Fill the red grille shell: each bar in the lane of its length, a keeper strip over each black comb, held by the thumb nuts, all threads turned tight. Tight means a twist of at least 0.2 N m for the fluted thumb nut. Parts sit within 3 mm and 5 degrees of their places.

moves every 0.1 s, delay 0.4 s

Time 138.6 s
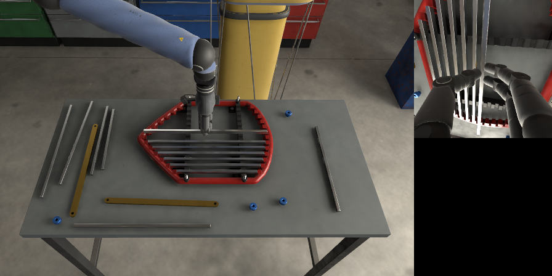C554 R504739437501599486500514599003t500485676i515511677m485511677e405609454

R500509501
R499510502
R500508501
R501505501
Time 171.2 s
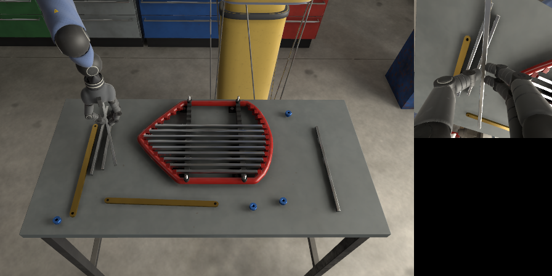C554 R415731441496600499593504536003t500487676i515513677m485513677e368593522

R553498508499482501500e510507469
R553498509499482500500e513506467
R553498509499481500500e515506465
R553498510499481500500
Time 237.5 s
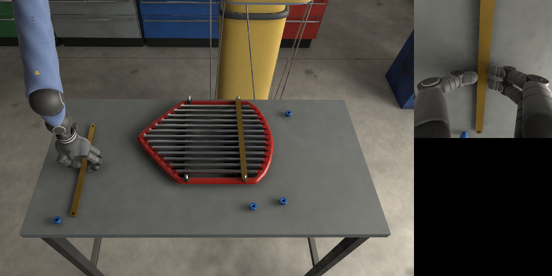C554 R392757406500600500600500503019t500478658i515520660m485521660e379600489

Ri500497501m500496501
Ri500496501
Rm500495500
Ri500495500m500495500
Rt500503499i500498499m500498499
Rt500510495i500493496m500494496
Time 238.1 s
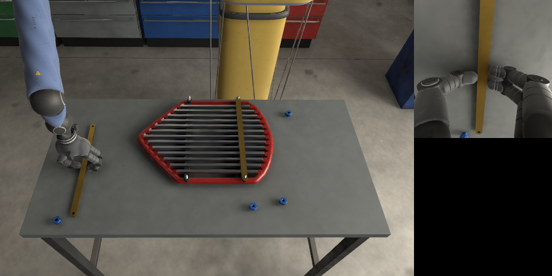C554 R393757406500600500600500503019t500478658i515520660m485520660e380600488

Rt500516491i500489494m500489494
Rt500517490i500487493m500487493
Rt500517491i500486494m500486494
hold
hold
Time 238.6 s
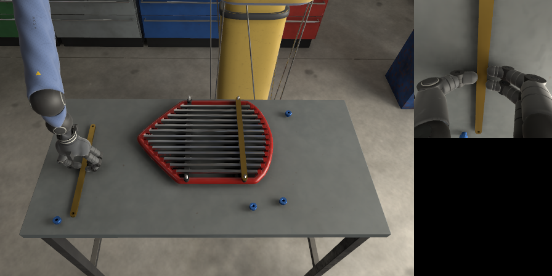C554 R393757406500600500600500503014t500479658i515516659m485516659e380600488

Ri500486493m500486493
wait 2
R501498502
R501495502
R501491502
R501486502
R501482502
R501477501
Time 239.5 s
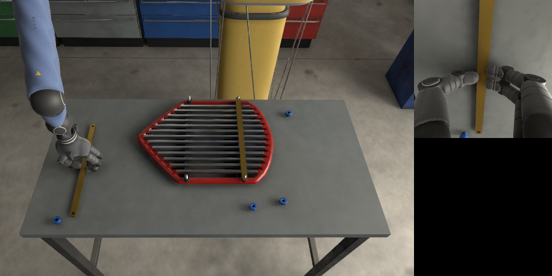C554 R393757406500600500600500503013t500480658i515516659m485516659e380600488

R502469500
R503464501
R512461503
R525462508t500518488e496487508
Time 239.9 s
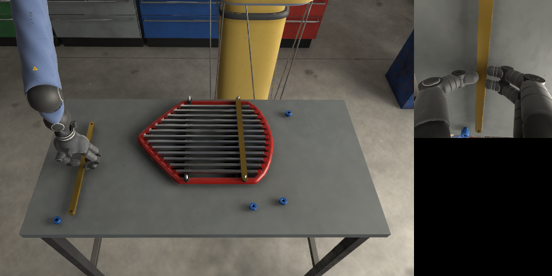C554 R392753406500600500600500503012t500480659i515515659m485515659e378598491

R539472512e498490503
R549484515501501500500e501496498
R554494517e503504493
R555496517e504503491
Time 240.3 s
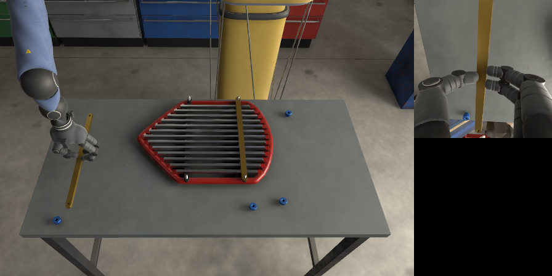C554 R396739407500600500600500503012t500480659i515515659m485515659e376593496

R555499517500500499500e505502488
R555497517
R555497517
R555497518
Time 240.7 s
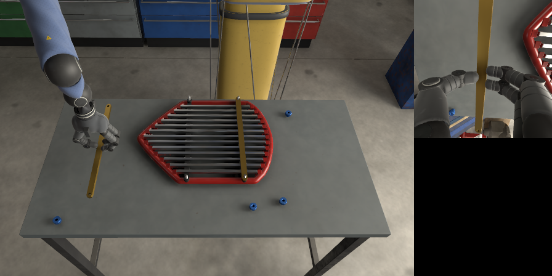C554 R415733413500600500600500502012t500480659i515515659m485515659e375590497

R555498517e509503480
R554498517500501499500e511504479
R554497517
R554497518e514505475
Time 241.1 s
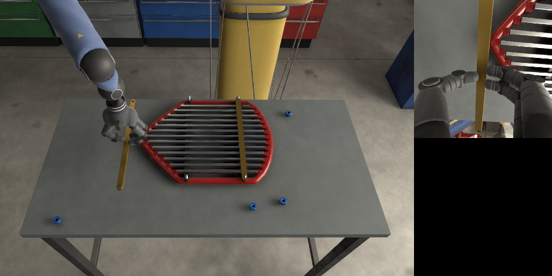C554 R438734420500600500600500502012t500480659i515515659m485515659e377592492

R555498517e517506471
R554498517500500499500e520507470
R550500516e519508472
R543503514e518509475
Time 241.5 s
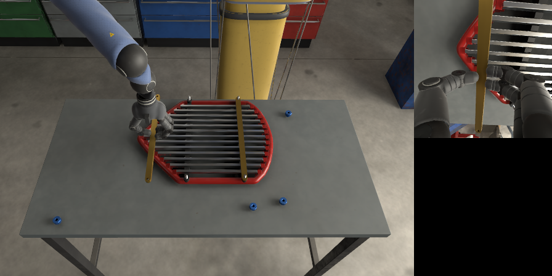C554 R461734427500600500600500501012t500480659i515515659m485515659e382594482

R530506510
R517509506
R506506503
R502500502t500518487i500488494m500488494
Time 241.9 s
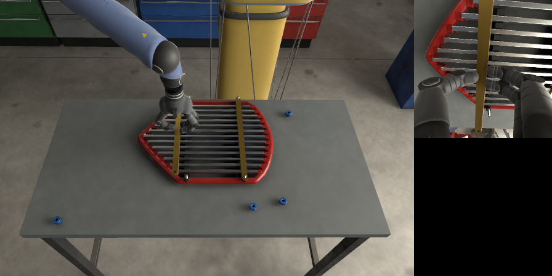C554 R482735433501600500600499500012t500480659i515515659m485515659e391596469

hold
hold
hold
hold
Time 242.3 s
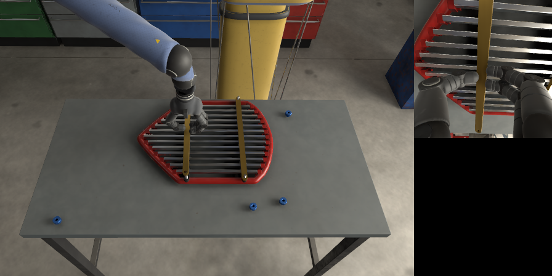C554 R488739435501600500600499500012t500480659i515515659m485515660e396600463

R502499501501501502500
R503500501502501505500
R503501501
R503501500500500502500
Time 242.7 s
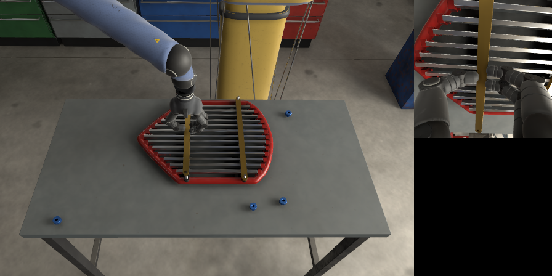C554 R488738435501600500600499501012t500480659i515515660m485515660e396600463

R500500501
hold
hold
hold
